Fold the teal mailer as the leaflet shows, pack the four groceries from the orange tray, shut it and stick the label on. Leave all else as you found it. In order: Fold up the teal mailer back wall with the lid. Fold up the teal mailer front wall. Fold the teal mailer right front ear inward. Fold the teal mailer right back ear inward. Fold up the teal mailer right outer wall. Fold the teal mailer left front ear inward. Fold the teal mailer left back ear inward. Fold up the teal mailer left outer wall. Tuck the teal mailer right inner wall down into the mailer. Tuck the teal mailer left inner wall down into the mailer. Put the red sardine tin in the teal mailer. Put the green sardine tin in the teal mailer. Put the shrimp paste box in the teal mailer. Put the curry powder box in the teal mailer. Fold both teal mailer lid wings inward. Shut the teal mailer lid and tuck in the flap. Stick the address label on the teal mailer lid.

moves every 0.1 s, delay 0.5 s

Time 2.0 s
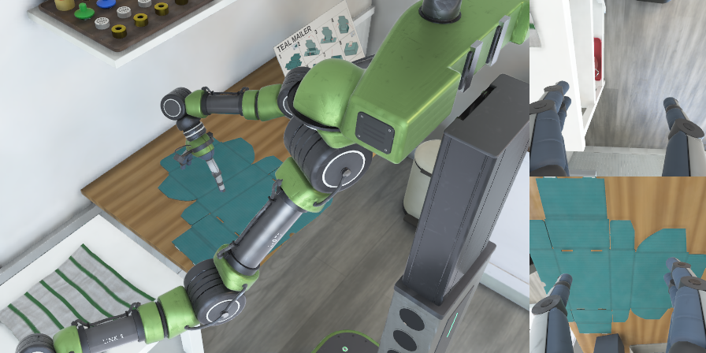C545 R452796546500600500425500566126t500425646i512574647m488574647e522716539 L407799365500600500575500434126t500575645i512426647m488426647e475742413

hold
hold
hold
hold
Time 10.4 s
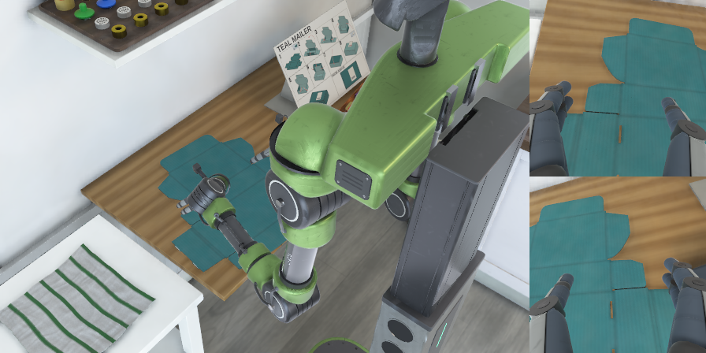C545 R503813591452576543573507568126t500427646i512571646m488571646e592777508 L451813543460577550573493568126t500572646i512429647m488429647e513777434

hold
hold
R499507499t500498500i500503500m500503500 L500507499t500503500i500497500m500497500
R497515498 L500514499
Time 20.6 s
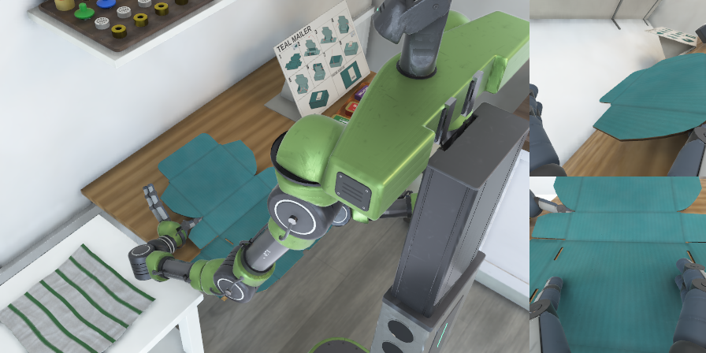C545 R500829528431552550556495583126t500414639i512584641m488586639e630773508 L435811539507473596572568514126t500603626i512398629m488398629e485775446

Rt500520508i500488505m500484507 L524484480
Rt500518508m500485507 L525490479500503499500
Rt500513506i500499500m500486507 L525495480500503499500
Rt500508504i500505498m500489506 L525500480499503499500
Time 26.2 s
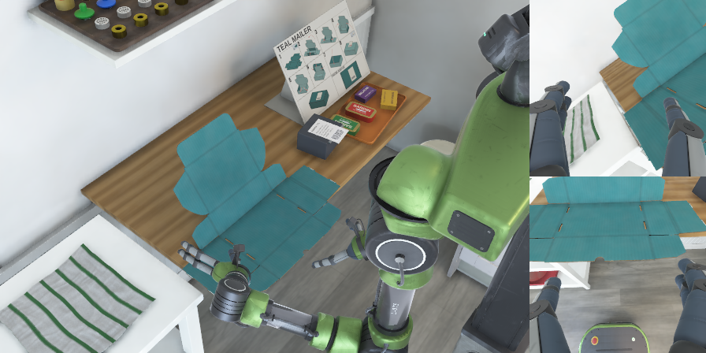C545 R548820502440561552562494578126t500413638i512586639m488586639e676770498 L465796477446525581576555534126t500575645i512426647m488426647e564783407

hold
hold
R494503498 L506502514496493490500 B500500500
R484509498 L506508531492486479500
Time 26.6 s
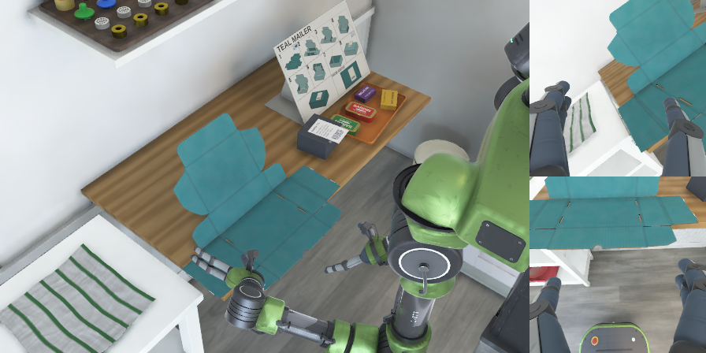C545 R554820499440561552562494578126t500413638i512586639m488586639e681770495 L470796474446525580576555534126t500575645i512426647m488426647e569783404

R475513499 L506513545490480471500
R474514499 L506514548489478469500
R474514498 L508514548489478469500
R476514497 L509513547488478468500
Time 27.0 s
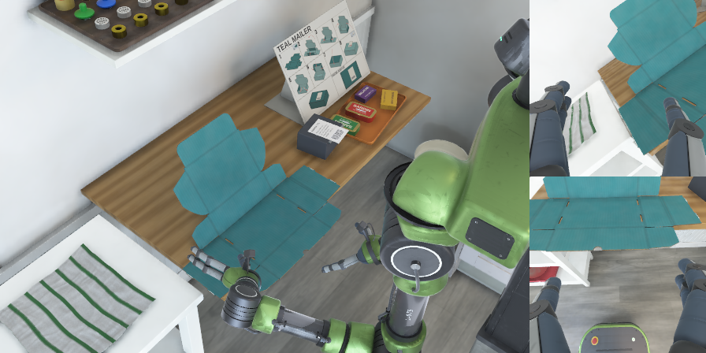C545 R552820500441562552562494578126t500413638i512586639m488586639e681770496 L469797475446525581576555534126t500575645i512426647m488426647e569783404

R477515497 L509513547488478468500
R479518498 L509514548488479468500
R483521499 L516520551486482470500
R488524500 L525528555484486471500
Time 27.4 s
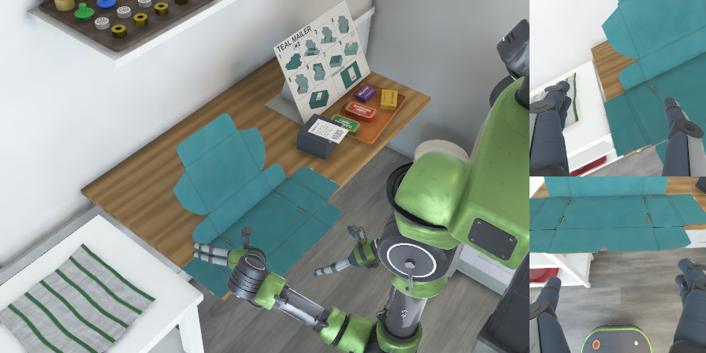C545 R546824500441561552562494578126t500413638i512586639m488586639e674774494 L471801487442548566582537545126t500575645i512426647m488426647e565783404

R493526500 L536534558482491474500
R497526500 L541536555483495477500
R500519500 L532526538488498485500
L518513519494500492500
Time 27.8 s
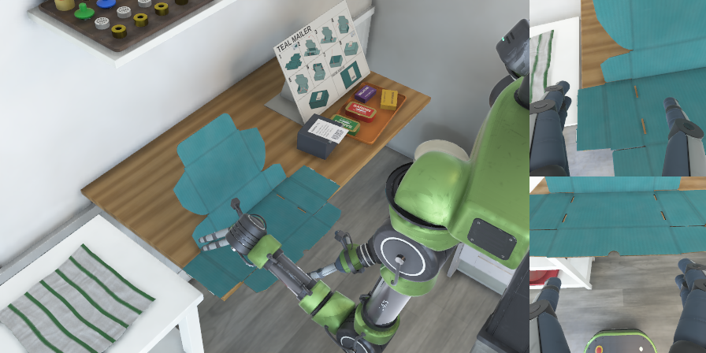C545 R538829499441561552562494578126t500413638i512586639m488586639e666777493 L473806503451576543577514562126t500575645i512426647m488426647e552782415

hold
hold
hold
hold
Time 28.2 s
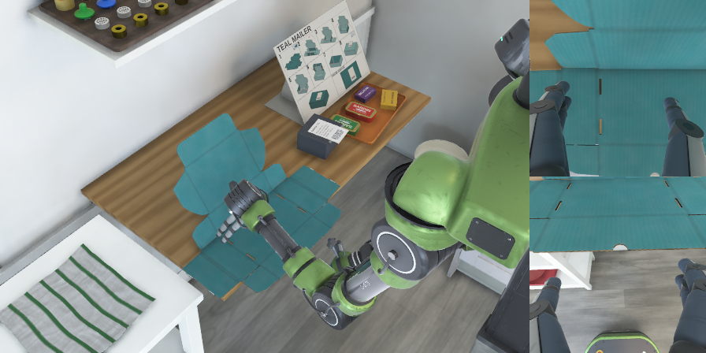C545 R534838499441561552562494578126t500413638i512586639m488586639e661779492 L483818522474595520571504570126t500575645i512426647m488426647e540776432

hold
R497504506497501503500 L504509499
R493507512494503506500 L506518498
R489505516494503506500 L506522497
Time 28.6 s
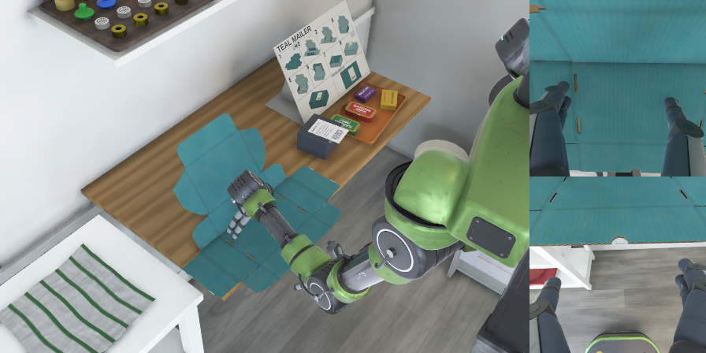C545 R534840499441561552562494578126t500413638i512586639m488586639e660779492 L488821527481597515571503570126t500575645i512426647m488426647e539774437

R487498515496502504500 L503518498
R486494514 L501515499
R487491511499501501500 L501513499
R492484507498501501500 L501509499
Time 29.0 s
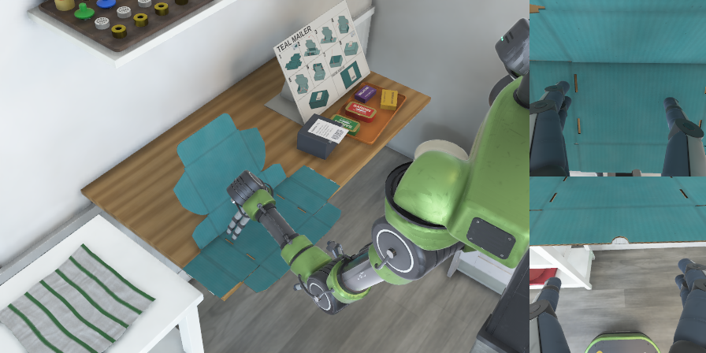C545 R534840500440562551562495578126t500413638i512586639m488586639e660779492 L488822527481597515571503570126t500575645i512426647m488426647e539774437

R497475503498502502500
R498469501498503501500 Lm500501500
R497465502499504501500
R493464506501504500500 Lm500502501
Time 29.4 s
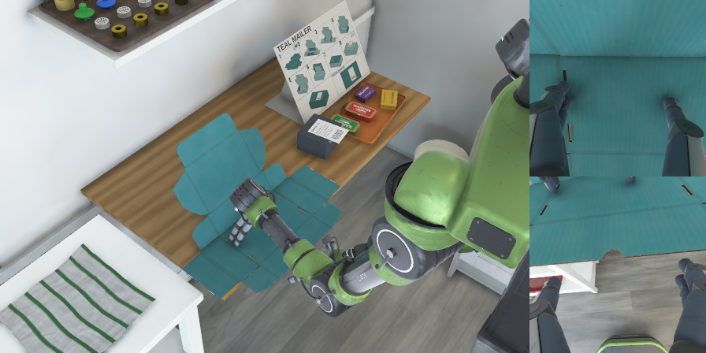C545 R529841505438561549564503576126t500413638i512586639m488586639e657780489 L490829526481597515571503570126t500576645i512426647m488426647e540774436

R489465510502504499500i500501499
R483468514503503498500
R479473518503501497500 Lm500503501
R474480522503499498500
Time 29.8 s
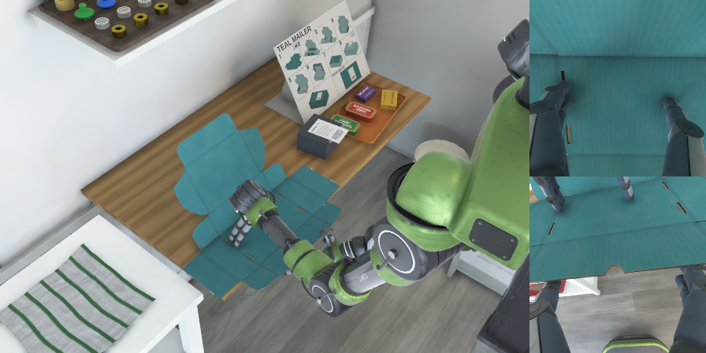C545 R528834506438561549566506575126t500413638i512585640m488586639e657780489 L490829526481597516571502570126t500575645i512426647m488425646e539774437

R472488525503498498500i500501500
R472497525503497499500i500501500
R473504524502496500500t500499500 Lm500504502
R478510520503497502500 Lt500499500
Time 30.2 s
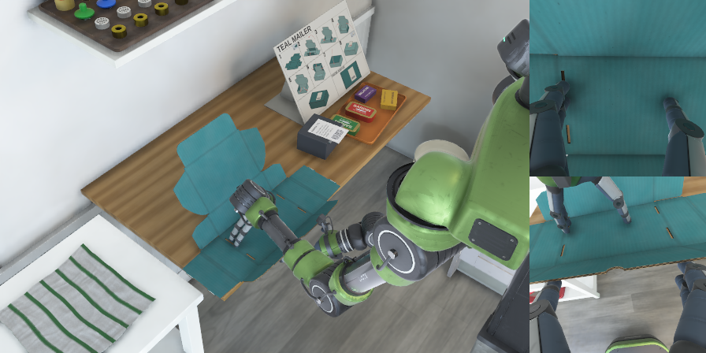C545 R524823509441561553569504572126t500413638i512585639m488586639e655780489 L490829526481597516571502570126t500575645i512426647m488425646e539774437

R482513516505499503500
R487515511506501503500
R491514508505501502500i500499501 Lt500499501
R495511505504501501500t500501500 Lm500505502
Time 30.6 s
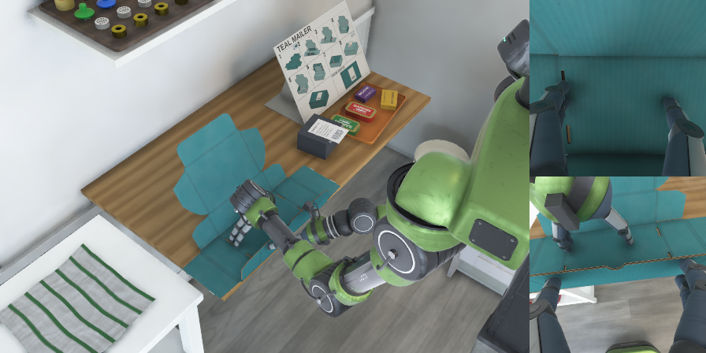C545 R516818517442561554568500573126t500413638i512587639m488586639e645782488 L490829526481597516571502570126t500575645i512426647m488425646e539774437

Ri500499500
Lm500505502
hold
R499506501t500502501 Lm500506503
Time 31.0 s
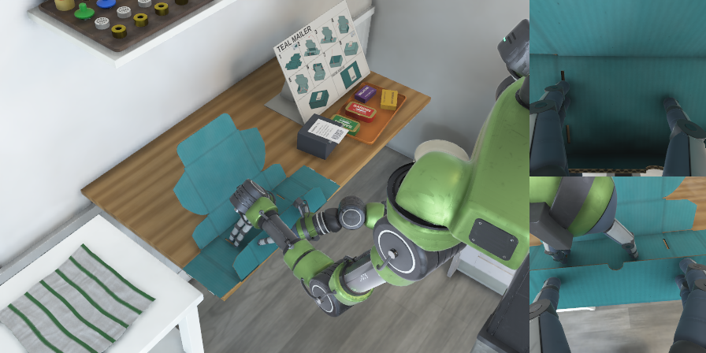C545 R509821522439556555566499575126t500412638i512587639m488586639e639783489 L490829526481597516571502570126t500575645i512426647m488425646e539774437

hold
R501503500499500498500t500491494i500510494m500510493 Lm500506502
R505496496496500496500t500482487i500517490m500519487 Lm500506502
R512490491494500495500t500480484i500515490m500521484
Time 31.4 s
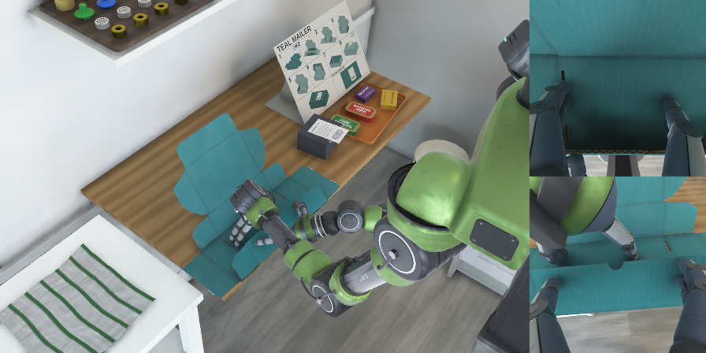C545 R508822523438553557566498575126t500412637i512586639m488586639e638783489 L490829526481597516571502570126t500575646i512426647m488425646e539774437

R519486484494502495500t500485487m500510493
R526490478496503496500t500494493m500501499 Lm500507502
R529495475497504499500t500501500i500502498
R530504475498503501500t500503503m500498501 L502505498499500500500
R528512476497502502500i500501499 L504497496497500498500
R533512487500504497500t500499499 L512494489495500496500m500507503
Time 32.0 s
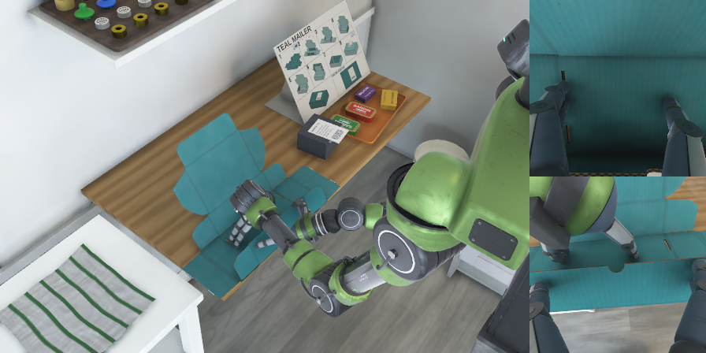C545 R509821522439557555566499575126t500397627i512600631m488602629e640783489 L489829526481597516571502570126t500575645i512426647m488425646e539774437

R545504507505509488500 L525493478493500493500
R558494524511515479500 L535495469492500491500t500498500m500502501
R565489534514518474500 L540499465492500490500t500500499m500496499
R567488538515520472500t500499499 L537501468493500492500m500495498
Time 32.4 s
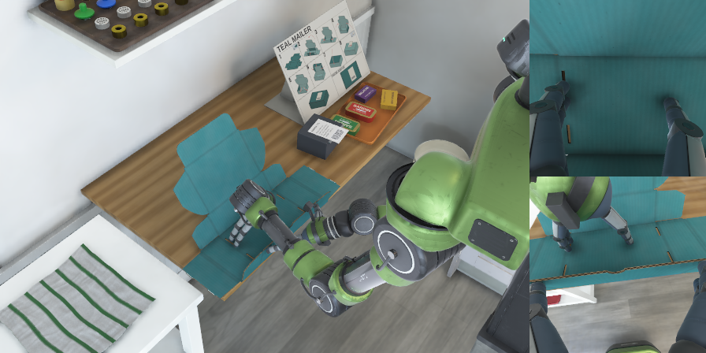C545 R519818514442561554569501572126t500398628i512602629m488602629e649782488 L489829526481597516571502570126t500576645i512426647m488425646e539774437

R566488540515520472500 L530502475496499495500m500495498
R563491544514518475500 L524501480t500501500
R559496550511513480500 L523501481499499499500
R553501557507508487500 L511500490501499501500
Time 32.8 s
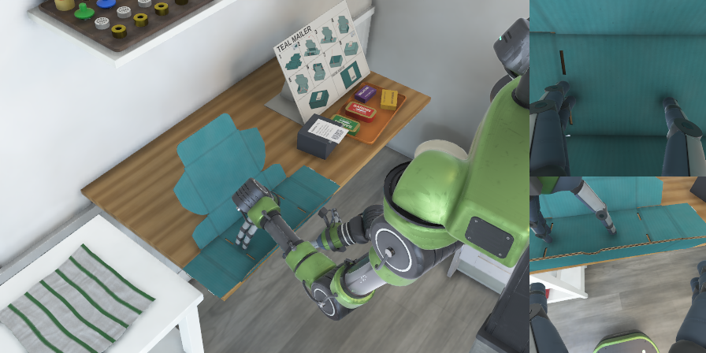C545 R532821515454564561574490566126t500398628i512602629m488600630e658780489 L496827521488599509571502570126t500574646i512426647m488432649e542776434

R549506562 L489498510503500505500
R538506553 L467498528506500508500
R523504534501501499500 L455498538508500510500
L459503534508500509500
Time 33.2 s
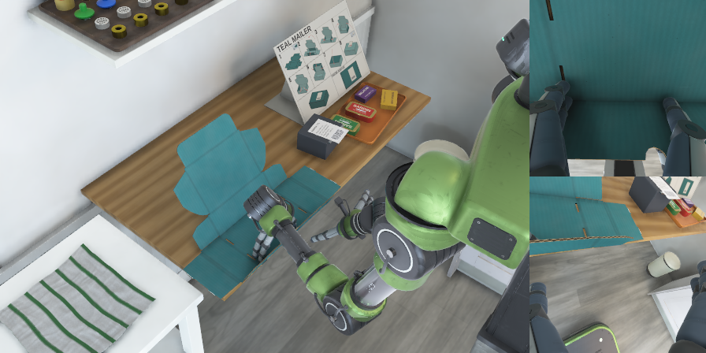C545 R555817529489561578578457545126t500399628i512602629m488600630e662779488 L507828511495600504571501571126t500575645i512426647m488427647e548779427

L472510523507500508500
L486512511505500506500
hold
Li500501500
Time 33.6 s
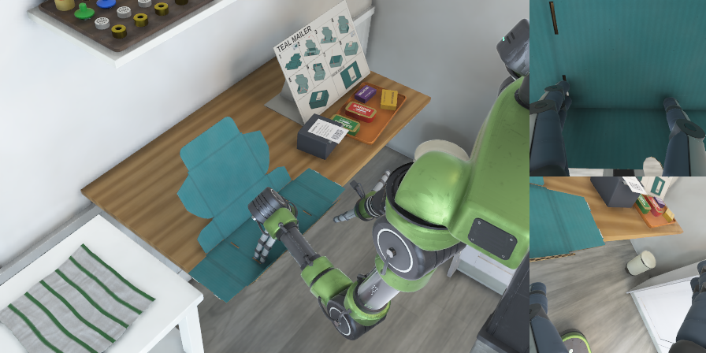C545 R572818548501557582576446537126t500398628i512602629m488600630e665777478 L506827513491599506570502571126t500575645i512426647m488426647e548779427

Lt500494502i500505501m500506502
Lt500488504i500509503m500510503
R499501501 Lt500485505i500510503m500512504
R498500503 Lt500479507i500511504m500517506
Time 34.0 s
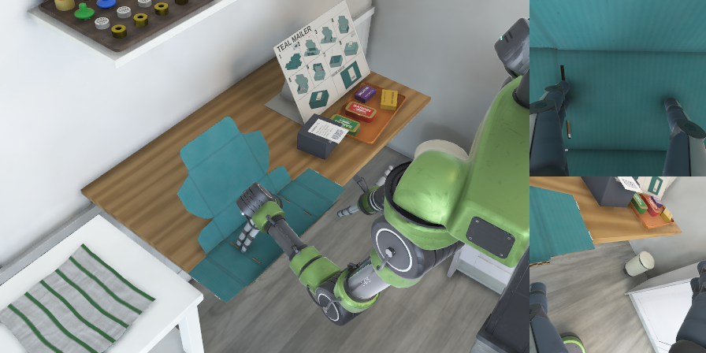C545 R574818552501557582575445536126t500398628i512602629m488600630e665776475 L495829522482597514570502571126t500577645i512426647m488424646e543777432

R489495515499500499500 Lt500485505i500504501m500513505
R478490528498500498500 Lt500490504i500498500m500510504
R465483535497496496500 Lt500494502i500496498m500508502
R456480533496490495500 Lt500496502i500495498m500506502
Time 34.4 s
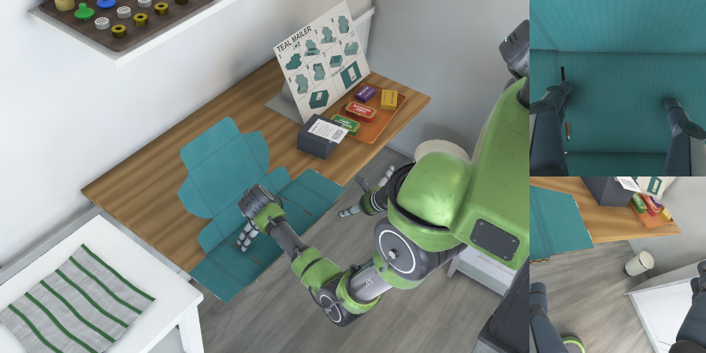C545 R575818552501556583576445536126t500398628i512602629m488600630e665777475 L495829522481597516570502571126t500576644i512431648m488424645e544777432

R446478528495478493500 Lt500497501i500495498m500505502
R438480522496467492500t500498498 L499509498t500498501i500494499m500503502
R432484512496459492500 Lt500499501i500495499m500502501
R431489499497456493500t500497498 Li500496499
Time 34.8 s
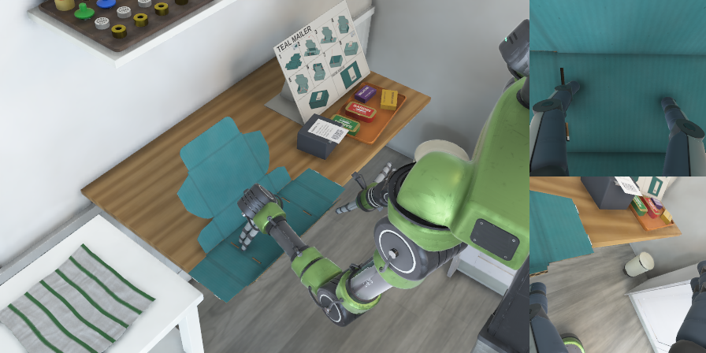C545 R572817556502557582575445537126t500398628i512602629m488600630e660778476 L495829523481597516571502571124t500573646i512438650m488425646e543777432

R434494485498456493500 Lt500499500m500501500
R441500474499456494500
R453505467500460496500t500499498 Lt500499500
R467509465500467498500
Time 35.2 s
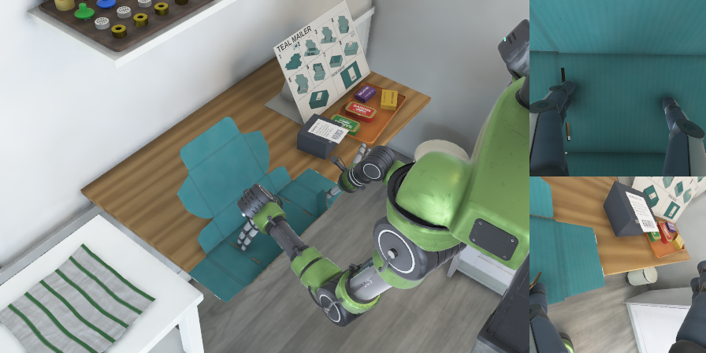C545 R555811566490561578561442554126t500399628i512602629m488600630e642782485 L494829523481597516570502571126t500574646i512431648m488426646e543777432

R484511468499479500500 Li500499499
R496511474499489500500 Lt500499501
R502508484
Rt500495495
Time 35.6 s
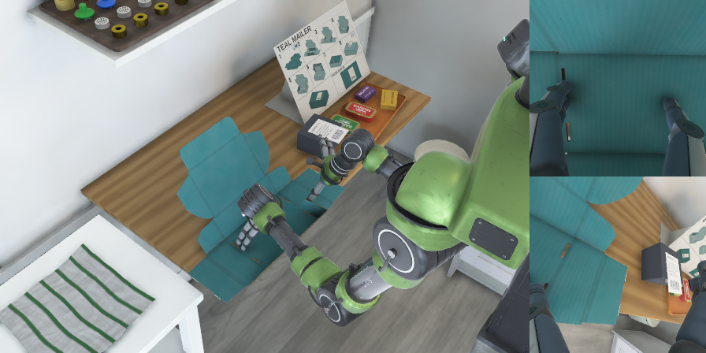C545 R532808563458565563521439577126t500396627i512602629m488600630e628782494 L494829523481597516570502571126t500575645i512428648m488426646e543777432

hold
Rt500494494 Lm500501501
Rt500493494
Rt500492493
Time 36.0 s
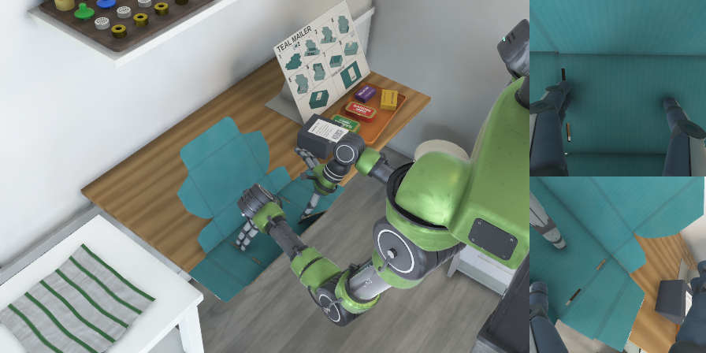C545 R523811552443566548496439579126t500400629i512602629m488600630e626782495 L494829523481597516570502571126t500575645i512428647m488426646e543777432

R502495509500504500500
R505487524500511500500t500495495
R518481536500523501500
R537479540500535503500
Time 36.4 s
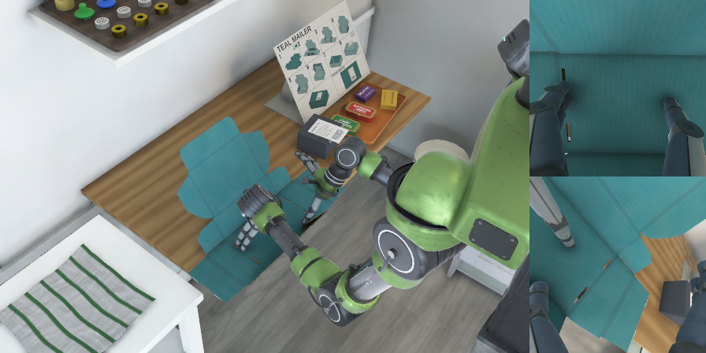C545 R524812550442566547495439579126t500400629i512602629m488600630e627782494 L494829523481597516570502571126t500575645i512427647m488426646e543777432

R557481532500544505500t500499499
R571485520501547507500t500501500
R554489521498544505500t500502501
R514492535491537500500t500501501
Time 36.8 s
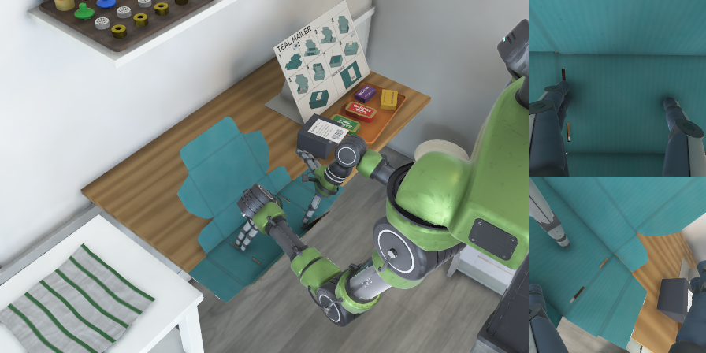C545 R525811553444566550499439580126t500395625i512602629m488600630e627782494 L494829523481597516570502571126t500575645i512427647m488426646e543777432

R474494552483531496500
R451495562479526493500
R443496562482520494500
R442498558489512496500
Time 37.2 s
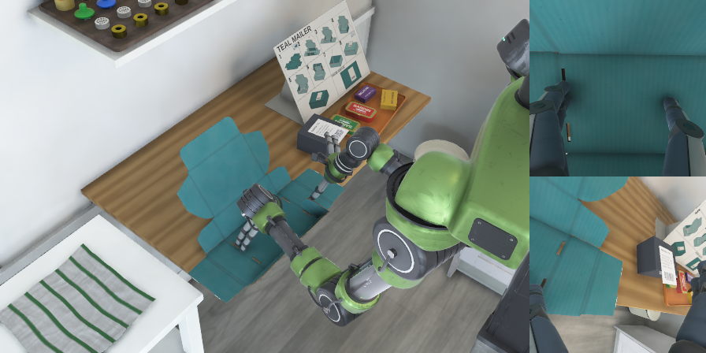C545 R541804565469565570537441572126t500396626i512602629m488600630e633783491 L494829523481597516571502571126t500575645i512427647m488425646e543777432

R449512547
R462535533498501500500
R482542518499498501500
R503528507500495501500
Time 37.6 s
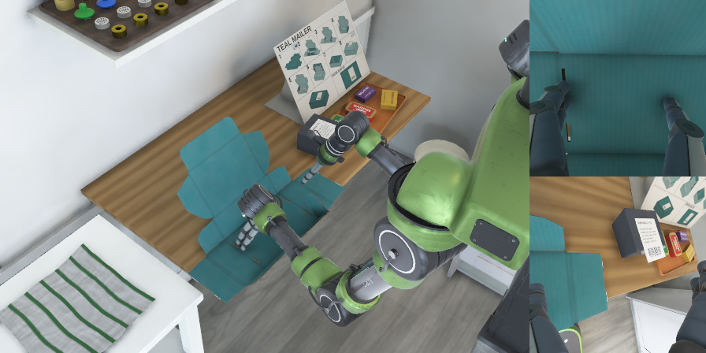C545 R541803579498575566562449560126t500397627i512602629m488600630e617780503 L494829522481597516570502571126t500575645i512427647m488425646e543777432

R518508497500492502500
R527495488500489502500
R525493476500486502500
R517495462500484502500
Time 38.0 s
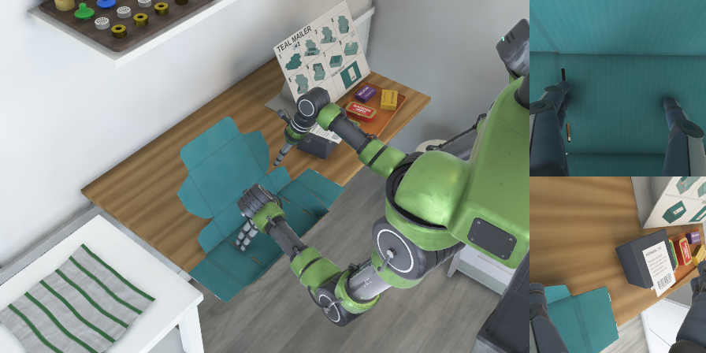C545 R523806596508581557567453557126t500397627i512602629m488600630e596769521 L494829523481597516571502571126t500576645i512427647m488425646e543777432

R503497454499483502500
R489500454499483502500
R477504461499484502500
R469510468499487502500t500499498
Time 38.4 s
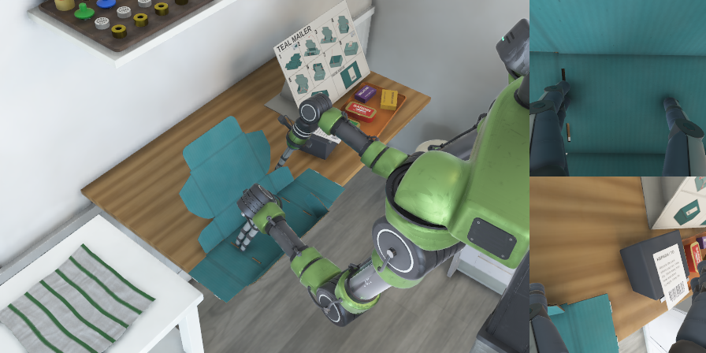C545 R526812597503582557564454562126t500397627i512602629m488600630e600771520 L494829523481597516571502571126t500576645i512427647m488425646e543777432

R464514476498491502500t500498497
R464518483t500497497
R469518490
R475517495t500494495
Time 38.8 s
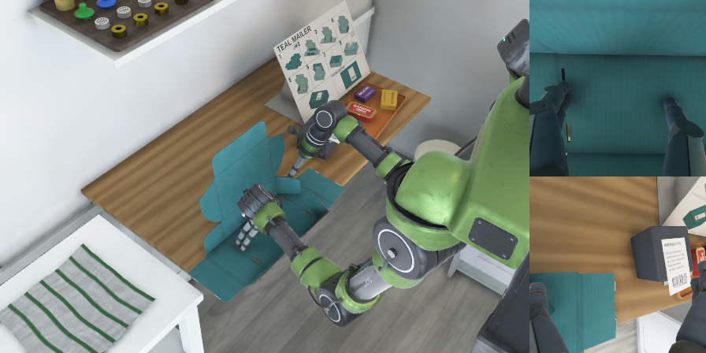C545 R529811584490582556552457573126t500398628i512602629m488600630e608776512 L494829523481597516571502571126t500575645i512427647m488425646e543777432

R483512499
R491507500t500496496
R504497501
R522485503
